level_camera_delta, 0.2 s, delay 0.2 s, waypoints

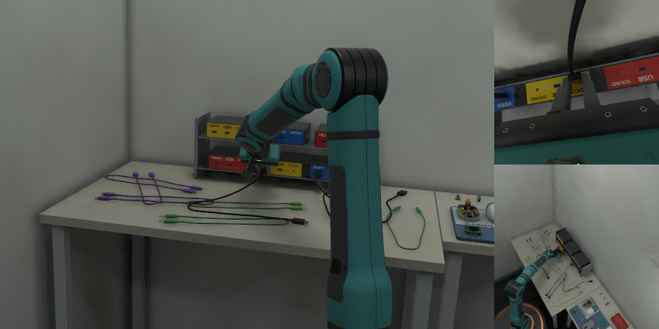R 71 496 1881, 17 63 76, -97 0 22, 19. Camera 565, 1 25 97, 100 -4 0

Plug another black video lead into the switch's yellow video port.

R504499513499501500481
